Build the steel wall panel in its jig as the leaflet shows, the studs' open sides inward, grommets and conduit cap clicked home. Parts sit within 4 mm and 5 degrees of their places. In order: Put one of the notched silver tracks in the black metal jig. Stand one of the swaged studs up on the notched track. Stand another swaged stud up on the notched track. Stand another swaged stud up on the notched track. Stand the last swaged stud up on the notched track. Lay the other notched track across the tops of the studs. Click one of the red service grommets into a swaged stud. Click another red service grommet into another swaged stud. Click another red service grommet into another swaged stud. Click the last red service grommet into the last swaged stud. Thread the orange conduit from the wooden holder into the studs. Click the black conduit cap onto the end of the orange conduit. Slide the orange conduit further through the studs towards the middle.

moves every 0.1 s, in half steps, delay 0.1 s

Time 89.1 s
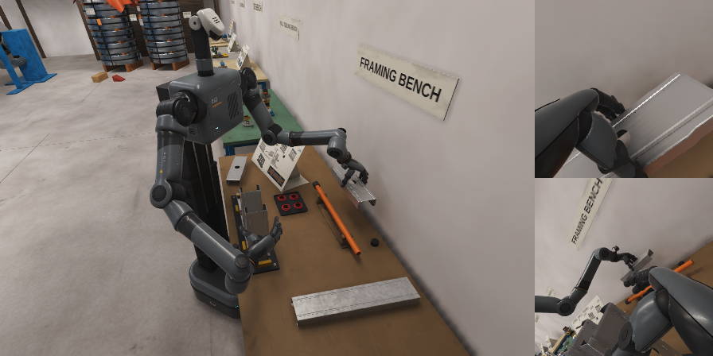C535 R486674430479502598598500521096t517482619i530611621m506612622r481612618e413637429 L596689512501600501402501481084t517507624i528407625m506407625r483407621e500651566

R500460500e503458499 L498456499e500458500
R498460499e502458501 L500456500e500458500
R498466499e506460501 L500464500e498458499
R499478502e508468502 L499476502e498466499
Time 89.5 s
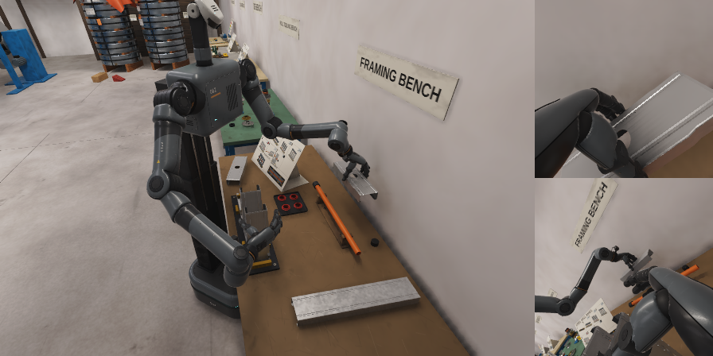C535 R486665430479502598598500521096t517482619i530611621m506612622r481612618e413628429 L596681512501600501402501481084t517507624i528407625m506407625r483407621e500642565

R499490502
hold
Lt502455500i498528498
hold
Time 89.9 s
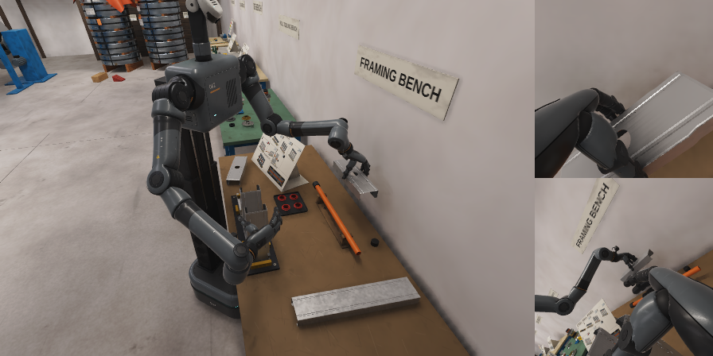C535 R486664430479502598598500521096t517482619i530611621m506612622r481612618e414624429 L595679512501600501402501481084t517507624i528407625m506407625r483407621e500638565

hold
L474488485494502499500
L447480473490504497500
L423476462490504490500
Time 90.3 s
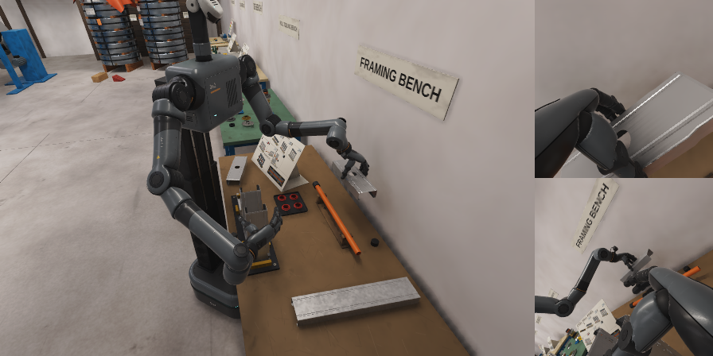C535 R486664430479502598598500521096t517482619i530611621m506612622r481612618e414624429 L592678510501600498402501483084t517508623i528408625m506407625r483407621e498639566

L411478458489502483500
L407482458489500475500e427524528
L405490461489498471500e439520544
L410498473490496469500e453514556
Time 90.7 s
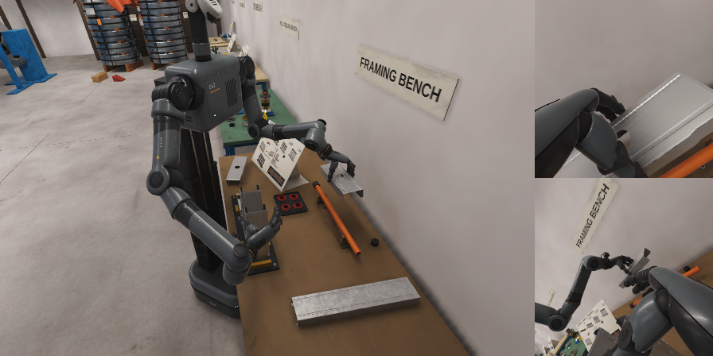C535 R486664430479502598598500521096t517482619i530611621m506612622r481612618e414624429 L573674501517598489403515483084t517508623i528408625m506407625r483407621e484644569

L414506482488494468500e466510561
L420516492483496468500e478504568
L422524500480498471500e484500571
L426532514476500478500e468496569
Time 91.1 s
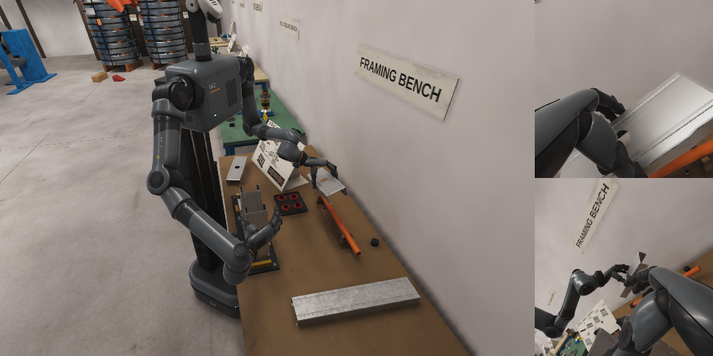C535 R486664430479502598598500521096t517482619i530611621m506612622r481612618e414624429 L556676497540589480409536477084t517508623i528408625m506407625r483407621e475647583

L428538527472504480500e441494566
L432540536469510485500e435488572
L438540541470516492500
L444538544470518500500
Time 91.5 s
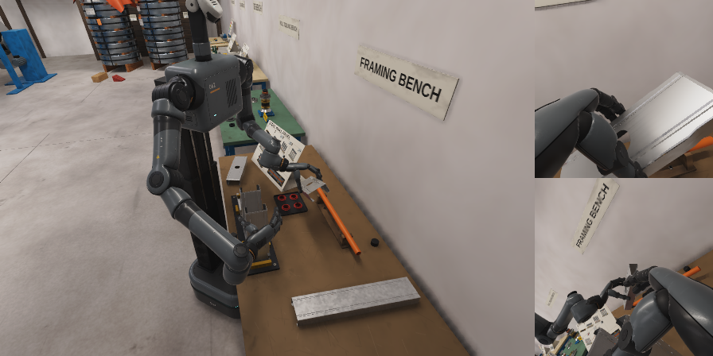C535 R486664430479502598598500521096t517482619i530611621m506612622r481612618e414624429 L540684502549577459413542474084t517508623i528408625m506408625r483407621e465645598

L448534544470520504500t502455501i498526499m500515498r500508500
L453528543474524506500
L454524541476526507500
L455518537478526511500
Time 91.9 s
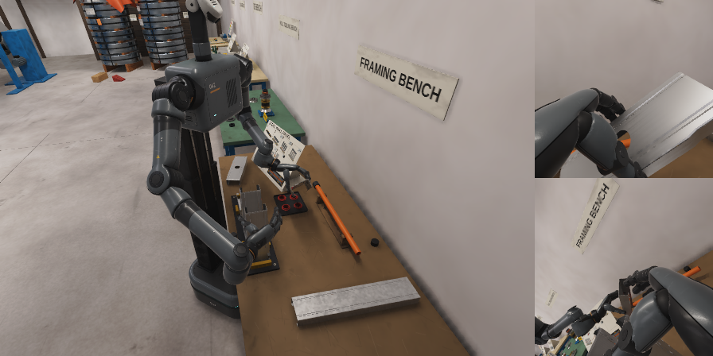C535 R486664430479502598598500521096t517482619i530611621m506612622r481612618e414624429 L529691511538568437408534481084t517508623i528408625m506408625r483408621e460639615

L456514535480526512500
L456508530481528510500
L455506528483528511500
L452500524483528514500
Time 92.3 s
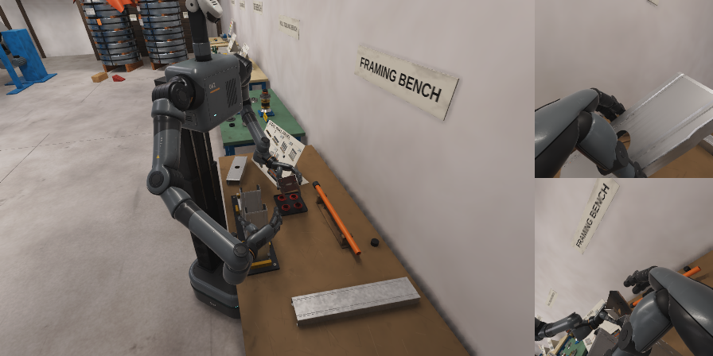C535 R486663430479502598598500521096t517482619i530611621m506612622r481612618e414624429 L518694517518559421403524497084t516508623i528408625m506408625r483408621e460631627

L450494520484530512500
L446488516484532512500
L443486512484530512500
L437478506485530510500
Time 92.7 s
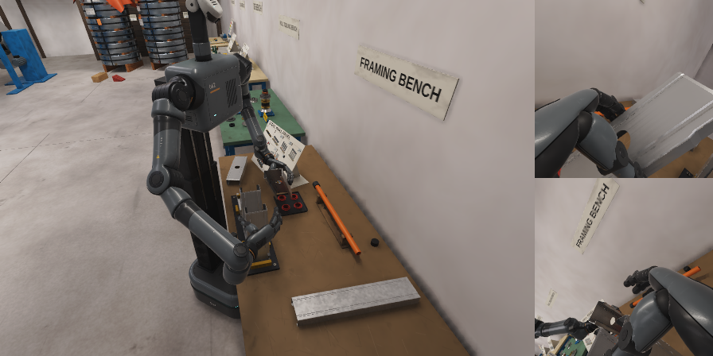C535 R486663430479502598598500521096t517482619i530611621m506612622r481612618e414624429 L506692521493551414403515517084t516508623i528408625m506408625r483407621e459624635

L433470502485532510500
L426464498485532510500
L419460494485530510500
L415454489484526507500
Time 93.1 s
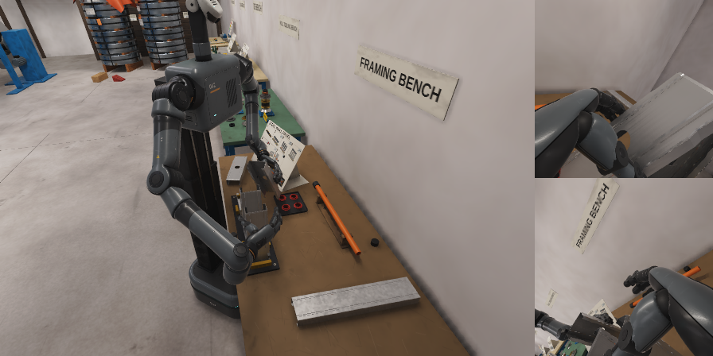C535 R486664430479502598598500521096t517482619i530611621m506612622r481612618e414624429 L489686522469541414408511538084t516508623i528408625m506407625r483407621e472616641

L415454485485522506500t503456502
L426460484486516504500
L445468488487510502500
L472482493
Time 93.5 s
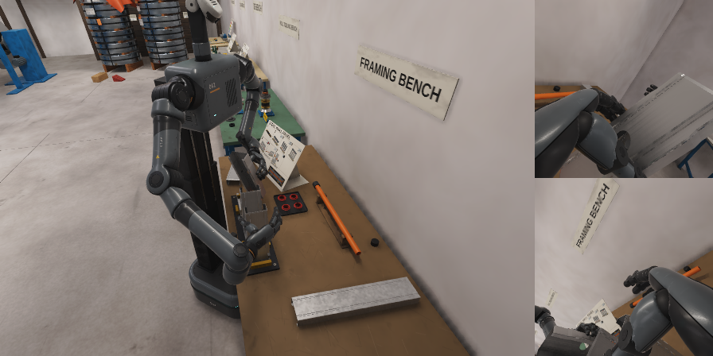C535 R486663430479502598598500521096t517482619i530611621m506612622r481612618e414624429 L472677519456531416414512550084t516509623i528408625m506408625r483408621e477613642

L492492498497502501500
hold
hold
hold
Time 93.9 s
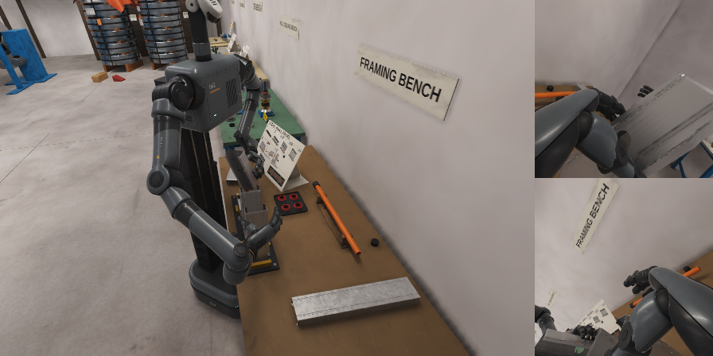C535 R486663430479502598598500521096t517482619i530611621m506612622r481612618e414624429 L470675519454529416415513551084t516509623i528408625m506408625r483408621e478614642

Lt504456502i498526499r500508501 B500500505
B500500514
B500500525
R503500502 L501500503r500507500 B500500535
B500500544
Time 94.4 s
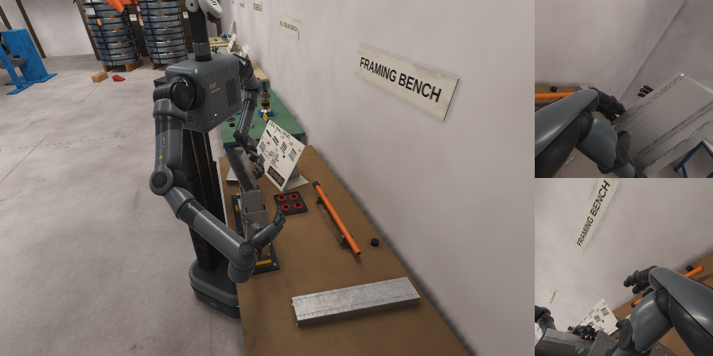C535 R490664432476502597597500524096t517482619i530611621m506612622r481612618e418624429 L470675520457529414413513548084t517509623i528408625m506408625r483408622e474614643

B500500552
R501498503 B500500558
B500500564
B500500570
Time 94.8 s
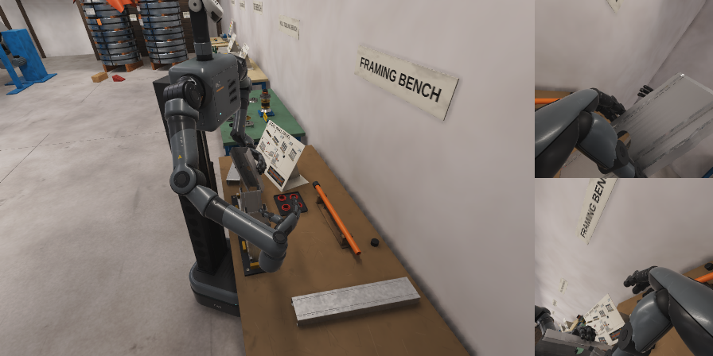C535 R506664444462502592592500538096t517482619i530611621m506612622r481612618e435624429 L473675527471529409407513534084t517509623i528408625m506408625r483408621e458614650

B500500575
B500500579
B500500581
L499498502 B500500582
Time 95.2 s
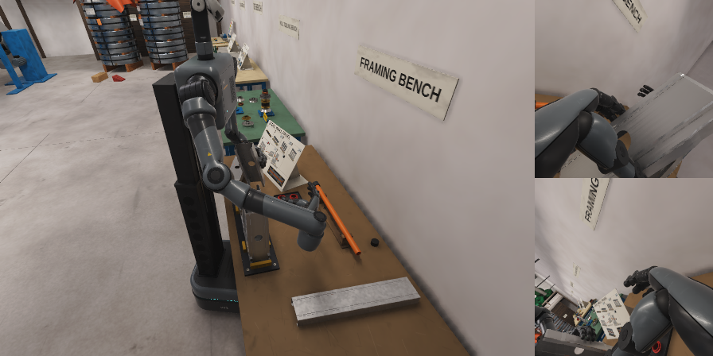C535 R525663464442502582582500558096t517482619i530611621m506612622r481612618e459624434 L475675538491529405402513513084t517509623i528408625m506408625r483408621e434614654

B500500581
B500500580
B500500577
B500500573
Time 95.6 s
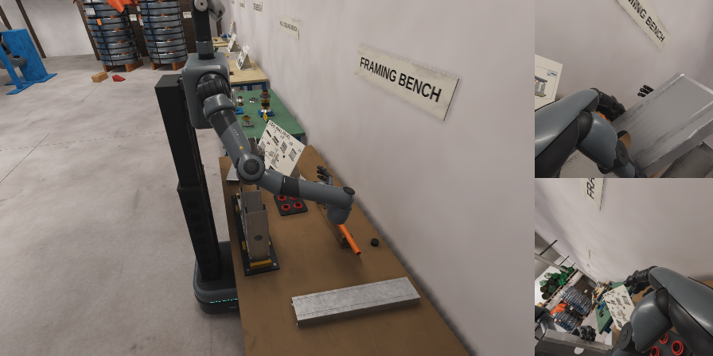C535 R540663490424502565565500576096t517482619i530611621m506612622r481612618e484624446 L474675551515529405401513489084t517509623i528408625m506408625r483408621e406613653

B500500567
B500500561
B500500553
B500500545
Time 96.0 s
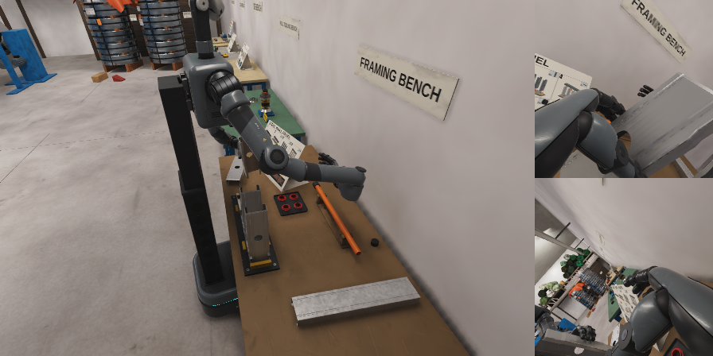C535 R548663515412502548548500588096t517482619i530611621m506612622r481612618e502624460 L470675561534529410406513469084t517509623i528408625m506408625r483408621e383613647

R499500497 B500500537
B500500528
B500500518
R499500497 L501500498 B500500508
